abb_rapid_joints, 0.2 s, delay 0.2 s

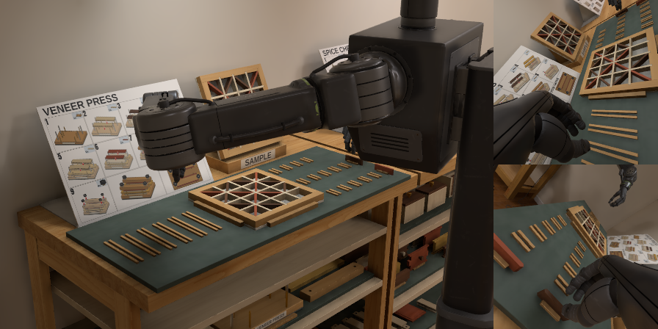R joints 59 82 -101 59 160 -66 -134, 373 -546 55, 20 5 -98, 25 96 10, 11, tips 13 27 105, 20 51 106, 5 51 105, -8 33 56, -18 33 51. L joints 77 48 -89 103 84 -47 -7, 519 108 164, 0 0 -100, -49 87 0, 13, tips 13 -27 105, 20 -52 106, 5 -52 105, -8 -34 56, -18 -33 50. Torso joints 831. Base. Camera -320 1216 705, 48 -80 -35, -86 -51 0
T_ROB_R: MoveAbsJ [59.0,81.9,-100.7,59.1,159.8,-65.8,-134.1], vmax, fine, tool0;
T_ROB_R: g_MoveTo 11.5;
T_ROB_R: Set_thumb [12.6,27.3,104.7];
T_ROB_R: Set_index [19.8,51.4,105.7];
T_ROB_R: Set_middle [5.0,51.4,105.0];
T_ROB_R: Set_ring [-8.5,33.3,55.7];
T_ROB_R: Set_little [-18.2,33.1,50.5];
T_ROB_L: MoveAbsJ [76.7,48.2,-88.8,102.7,83.6,-46.7,-7.3], vmax, fine, tool0;
T_ROB_L: g_MoveTo 12.6;
T_ROB_L: Set_thumb [12.8,-26.9,104.8];
T_ROB_L: Set_index [20.0,-52.3,105.7];
T_ROB_L: Set_middle [5.3,-52.1,105.3];
T_ROB_L: Set_ring [-8.3,-34.2,55.6];
T_ROB_L: Set_little [-18.1,-33.2,49.7];
Set_torso [830.8];
Set_base [0.0,0.0,0.0];

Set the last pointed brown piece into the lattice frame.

T_ROB_R: MoveAbsJ [57.7,81.0,-100.8,58.1,161.3,-65.2,-135.1], vmax, fine, tool0;
T_ROB_R: g_MoveTo 11.6;
T_ROB_R: Set_thumb [11.9,27.1,104.7];
T_ROB_R: Set_index [19.9,51.3,105.7];
T_ROB_R: Set_middle [5.0,51.3,105.0];
T_ROB_R: Set_ring [-8.5,33.3,55.6];
T_ROB_R: Set_little [-18.1,33.1,50.6];
T_ROB_L: g_MoveTo 12.8;
T_ROB_L: Set_thumb [13.0,-27.2,104.8];
T_ROB_L: Set_middle [5.3,-52.2,105.3];
T_ROB_L: Set_ring [-8.3,-34.3,55.2];
T_ROB_L: Set_little [-18.0,-33.2,49.6];
Set_base [0.0,-0.1,0.0];
